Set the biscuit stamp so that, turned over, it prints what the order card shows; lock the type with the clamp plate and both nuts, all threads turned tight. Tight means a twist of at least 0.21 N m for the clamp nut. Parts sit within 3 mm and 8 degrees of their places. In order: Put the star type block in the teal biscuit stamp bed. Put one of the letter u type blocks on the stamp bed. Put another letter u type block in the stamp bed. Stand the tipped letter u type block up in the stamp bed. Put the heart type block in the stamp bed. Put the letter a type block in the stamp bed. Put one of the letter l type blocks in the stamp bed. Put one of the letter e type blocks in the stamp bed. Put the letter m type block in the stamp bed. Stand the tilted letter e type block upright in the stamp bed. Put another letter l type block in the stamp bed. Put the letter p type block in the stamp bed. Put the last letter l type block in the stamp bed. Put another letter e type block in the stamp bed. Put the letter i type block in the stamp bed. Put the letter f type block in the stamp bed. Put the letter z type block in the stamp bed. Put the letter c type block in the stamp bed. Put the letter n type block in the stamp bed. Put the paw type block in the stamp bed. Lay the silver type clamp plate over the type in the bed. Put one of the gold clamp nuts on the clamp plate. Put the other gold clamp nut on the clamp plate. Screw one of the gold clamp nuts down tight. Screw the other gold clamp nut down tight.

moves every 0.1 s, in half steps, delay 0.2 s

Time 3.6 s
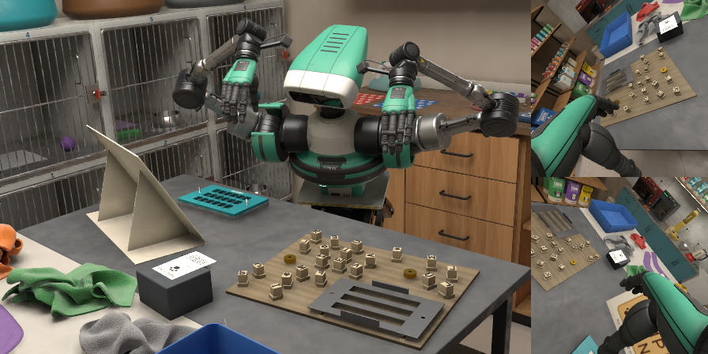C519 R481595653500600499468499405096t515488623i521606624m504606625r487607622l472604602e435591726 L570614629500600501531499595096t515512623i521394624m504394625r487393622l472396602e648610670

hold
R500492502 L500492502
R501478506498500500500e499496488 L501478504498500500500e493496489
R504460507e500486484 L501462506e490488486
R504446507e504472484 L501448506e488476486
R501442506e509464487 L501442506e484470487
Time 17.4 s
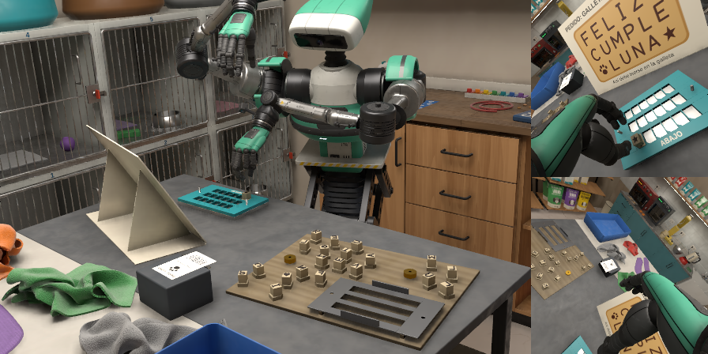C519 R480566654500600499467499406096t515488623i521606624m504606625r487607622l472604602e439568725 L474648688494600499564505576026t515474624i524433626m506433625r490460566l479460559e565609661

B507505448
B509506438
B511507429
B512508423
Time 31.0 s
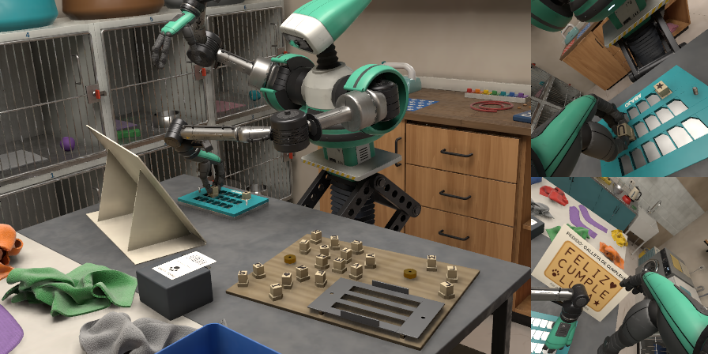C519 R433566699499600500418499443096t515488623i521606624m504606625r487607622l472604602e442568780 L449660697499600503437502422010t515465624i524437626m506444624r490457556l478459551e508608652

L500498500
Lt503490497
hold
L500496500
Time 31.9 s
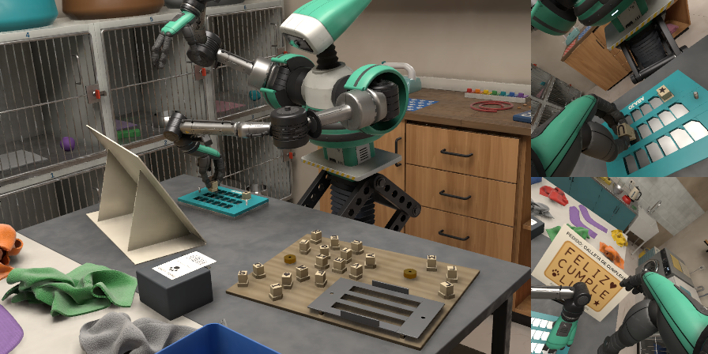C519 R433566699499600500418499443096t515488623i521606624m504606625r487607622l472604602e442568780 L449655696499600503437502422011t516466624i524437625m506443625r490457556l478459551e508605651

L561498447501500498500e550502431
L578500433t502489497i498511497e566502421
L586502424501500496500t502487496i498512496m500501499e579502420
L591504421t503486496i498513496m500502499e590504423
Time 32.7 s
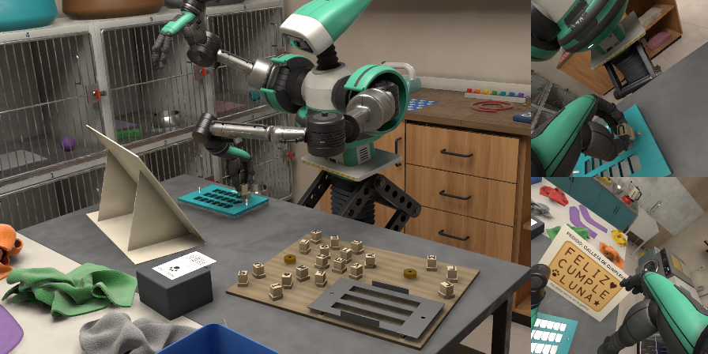C519 R433565699499600500418499443096t515488623i521606624m504606625r487607622l472604602e442568780 L476654672501600504437504422010t515465624i524437626m506443625r490457556l478459551e536606623

L541514465e541504481
L520532482501500498500e521510493
L507548494
L500550500
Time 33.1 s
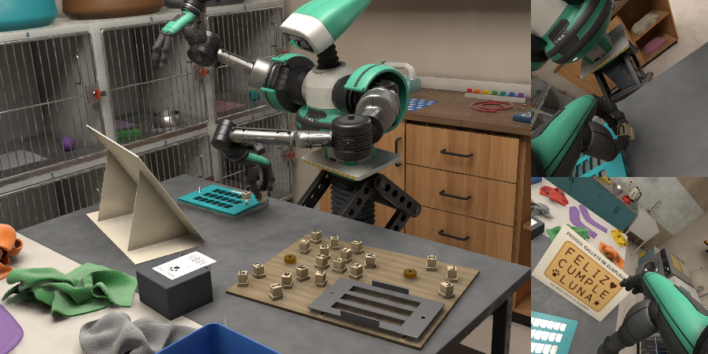C519 R433566699499600500418499443096t515488623i521606624m504606625r487607622l472604602e442568780 L487656663502600504437505422010t515465624i525437625m506444624r490457556l478459551e546607619

L500544500
L498530500
L500520500
L500510500t505485495i496514495m500501500
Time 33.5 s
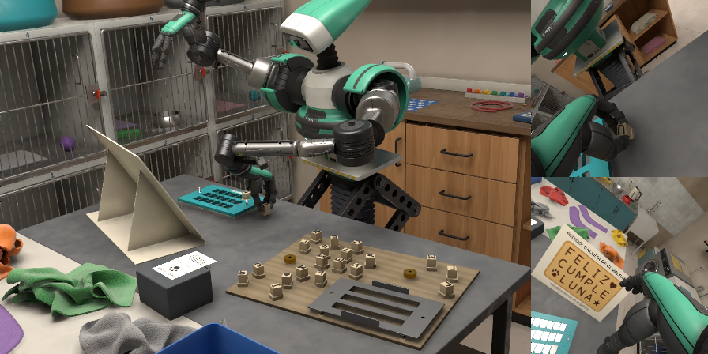C519 R433566699499600500418499443096t515488623i521606624m504606625r487607622l472604602e442568780 L488666663503600505437506422010t515465624i525437625m506444624r490457556l478459551e545611620

hold
hold
hold
L500500500t504489497i498511497
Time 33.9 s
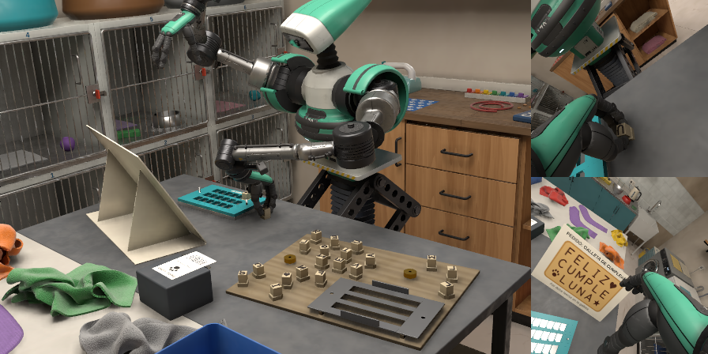C519 R433565699499600500418499443096t515488623i521606624m504606625r487607622l472604602e442568780 L488667663503600505437505422010t515465624i524437625m506444625r490457556l478459551e545611620

L500498500t502496499i500504499m500501500
Lt500501500i500499500m500499500
L502496500t500501500i500499500m500498500
L502480500t500502500i499498500m500497500
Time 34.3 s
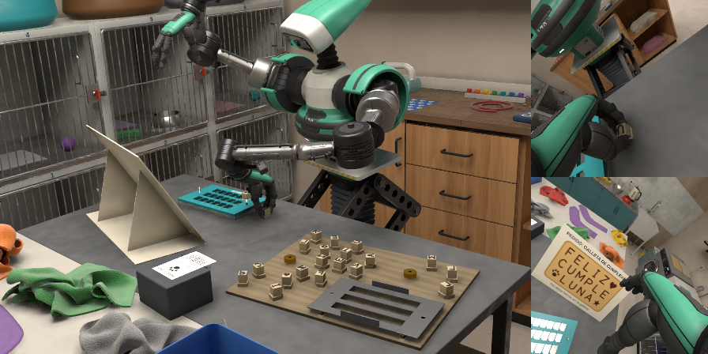C519 R433566699499600500418499443096t515488623i521606624m504606625r487607622l472604602e442568780 L487667663503600505437506422011t515465624i524436626m506444625r490457556l478459551e545611620

L500460498t500499500i500501500m500499500
L496446493t500502500i500498500m500497500
L495446489t500509500i500493499m500489500r500501504l500500502e499474496
L496464491t500510500i500492499m500489500l500501503
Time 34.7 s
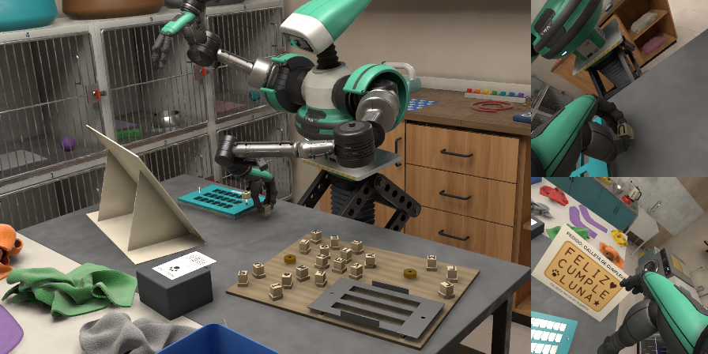C519 R433566699499600500418499443096t515488623i521606624m504606625r487607622l472604602e442568780 L487662663502600505437505422014t514467624i524434626m506441625r490457556l478459551e546609619

Li500495500m500491501r500502507l501502506
Li500500501
Li500502500r500500504l500500503
Lr500500502l500500502
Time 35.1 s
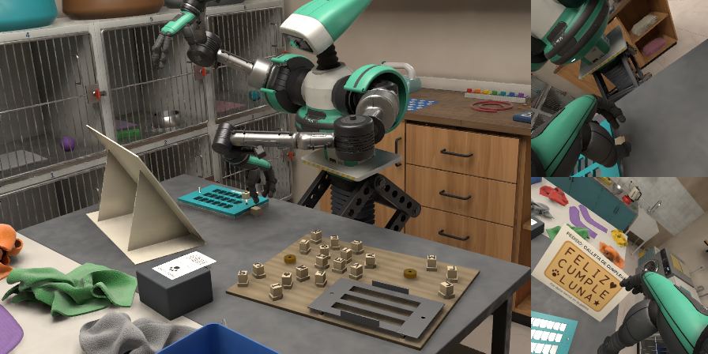C519 R433566699499600500418499443096t515488623i521606624m504606625r487607622l472604602e442568780 L487656661503600505437506422033t514476624i524427625m506430625r490459561l478460555e545606619

L498490490t501504501i500497500m500496500r500500502l500500502
L491472473
L488466470
L494480483t500501500r500501501l501500501
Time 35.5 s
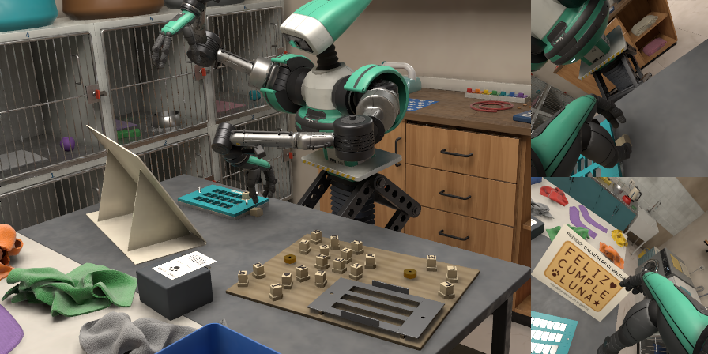C519 R433566699499600500418499443096t515488623i521606624m504606625r487607622l472604602e442568780 L486655660503600505437506422036t515479624i524427625m506427626r490459565l478461559e545605619

L499494496
hold
hold
L512494489500492500500t500498500i500502500m500501500
L527488475498482500500t500493499i499504499m500503499r500500499l500500499
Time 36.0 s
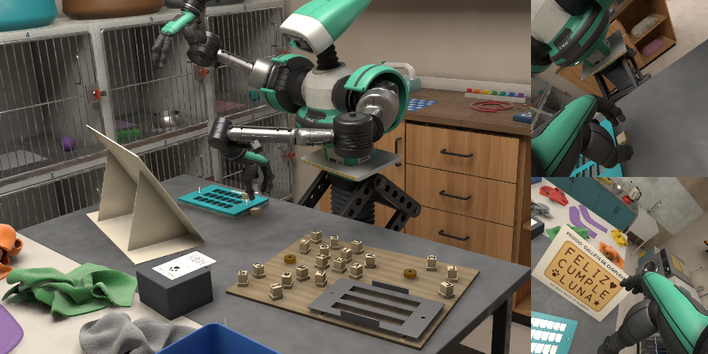C519 R433566699499600500418499443096t515488623i521606624m504606625r487607622l472604602e442568780 L485651657503600505437506422040t515480625i524426626m506426626r490460566l479461560e545605619

L548486453498466500500t500497500i500503500m500503500r500499500l500501500
L564488436498454500500t500496499i500502499m500502499e611488475
L582494417498442500500t501492498i500505499m500505499r500500498l500500499e638488481
L592496408498436500500t500499500i500501500m500501500r500501500l500499500e651488494
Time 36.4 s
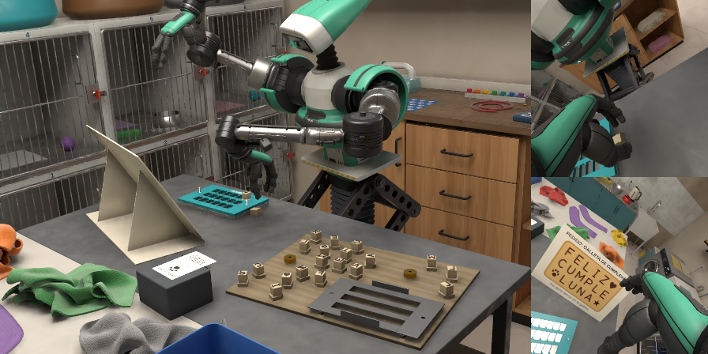C519 R433566699500600500418499443096t515488623i521606624m504606625r487607622l472604602e442568780 L491649650502600504451505413033t515476624i524429625m506428625r490460566l479461559e559603615

L597502405500432500500t500495499i500502500m500503499r500500499l500499499
L595502403498432500500t499505501i500499501m500499501r500500501l501500501
L595506403498430499500r500500501
L595508403498430499500
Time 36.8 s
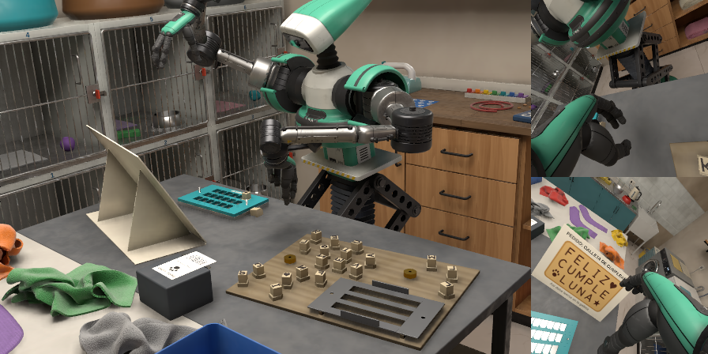C519 R433566699499600500418499443096t515488623i521606624m504606625r487607622l472604602e442568780 L509649632499600504494503400026t515472623i524431625m506431624r490460565l478460559e589602616

L597512403498432499500
L595514403498432499500
L589516411498436499500
L579518420500444498500e556496539
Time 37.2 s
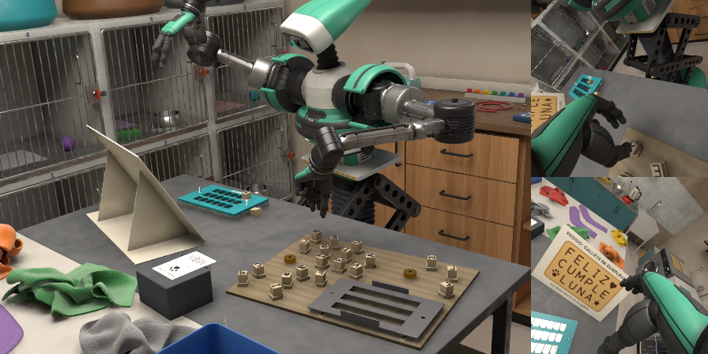C519 R433566699499600500418499443096t515488623i521606624m504606625r487607622l472604602e442568780 L526650614499600502535502406031t515476624i524431626m506430626r490460566l479461560e607600623

L559520439500458498500
L539520459498470499500
L521514478
L508506492500496498500
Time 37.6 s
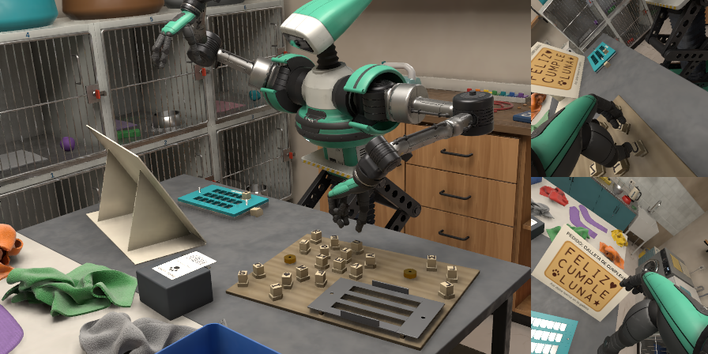C519 R433566699499600500418499443096t515488623i521606624m504606625r487607622l472604602e442568780 L543655597499600501571501429031t515476624i524431626m506430626r490460566l479461560e620598632

hold
hold
hold
hold
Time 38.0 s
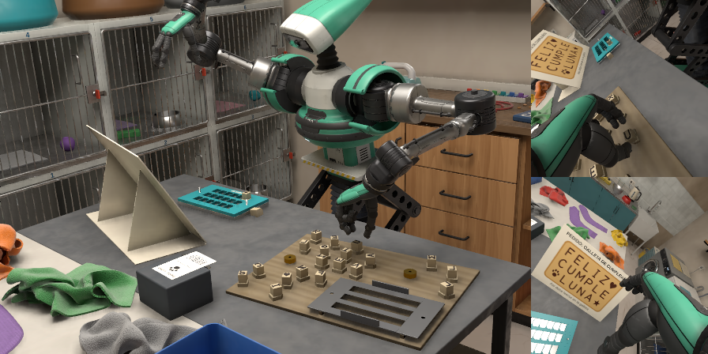C519 R433566699499600500418499443096t515488623i521606624m504606625r487607622l472604602e442568780 L545656595500600500573500432031t515476624i524431626m506430626r490460566l479461560e620598632

L494518501498502500500
L488536501498504500500t500498500i500501500m500502500
L490542501500504500500t501496499i500503499m500502499l500500499
L496534501t500498500i500503500m500502500l499500500
L500520500t500494500i500506500m500507500l499500500
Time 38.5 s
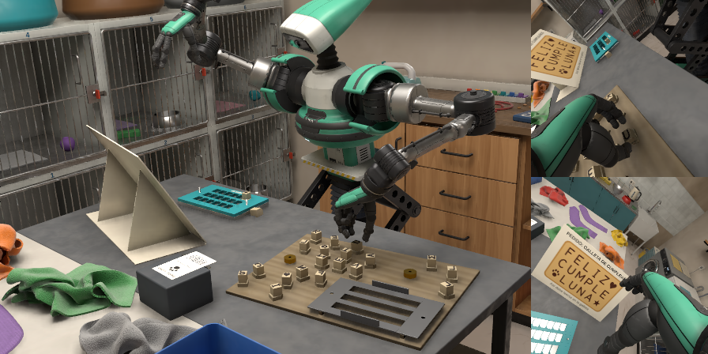C519 R433566699499600500418499443096t515488623i521606624m504606625r487607622l472604602e442568780 L544659595500600499572499431031t515476624i524431626m506430626r490460566l479461560e619598631

Lt500493501m500507501l500500501
Lt500496499i500502499m500503499r500500499l501500499
Lt500501500i500502500m500502500r500499500l501500500
Lt500497499i500503500m500504499
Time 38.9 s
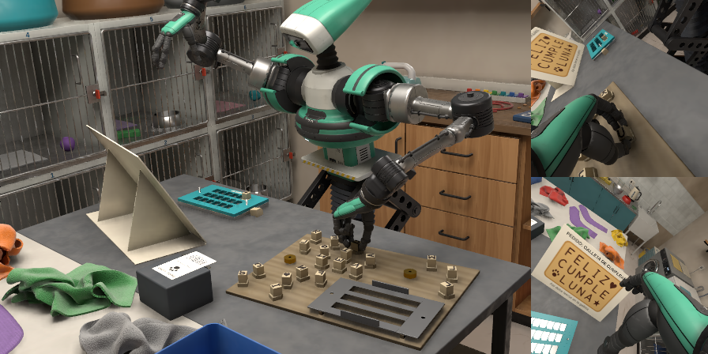C519 R433566699499600500418499443096t515488623i521606624m504606625r487607622l472604602e442568780 L543664595500600500572500430019t515470624i524436625m506436626r490460566l478461560e618599630

Lt501490498i499506499m500507498r500499498l500500498
Lt502483495i499508497m500508496r500500497
L500496500t502483495l501500497
L500484500i499508498m500508497r500500497l501499497
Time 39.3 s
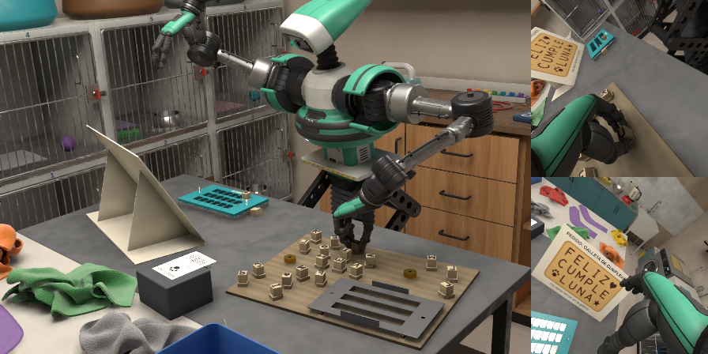C519 R433566699499600500418499443096t515488623i521606624m504606625r487607622l472604602e442568780 L543664595500600500572500430017t515470624i524438626m506439625r490459565l479461559e618599630

L497468503r500500497
L484442510t501484495l500500498
L464426522r500500497l500500498
L436440539
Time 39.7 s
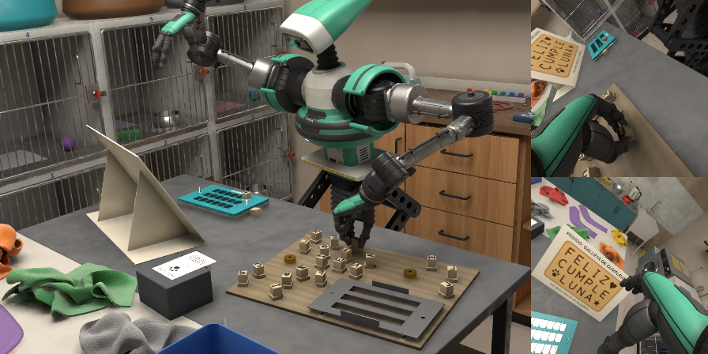C519 R433566699499600500418499443096t515488623i521606624m504606625r487607622l472604602e442568780 L543660596500600500572500431015t515469624i524439625m506439625r490459561l479460555e618598630

L411468554r500499497l500499498
L392488569
L383492582
L381494591t502484495r499499498l500499499
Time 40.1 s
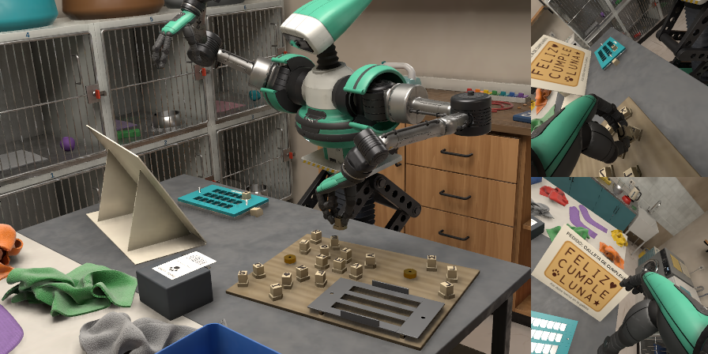C519 R433566699499600500418499443096t515488623i521606624m504606625r487607622l472604602e442568780 L529650604500600499572499430015t515469624i524439625m506439625r490459558l479460553e613599626

L384496596
L390498601e427508465
L395500605500498502500e420506469
L402500608500488502500e421502475
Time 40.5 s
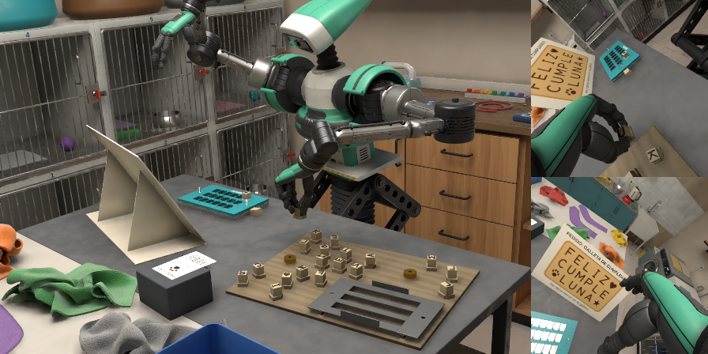C519 R433566699499600500418499443096t515488623i521606624m504606625r487607622l472604602e442568780 L505649622501600500572499430015t515469624i524439625m506439625r490458556l478459552e599601619

L409502610500472502500e429502481
L420502607499454502500e432498486
L430502605500440502500
L441504598500430502500
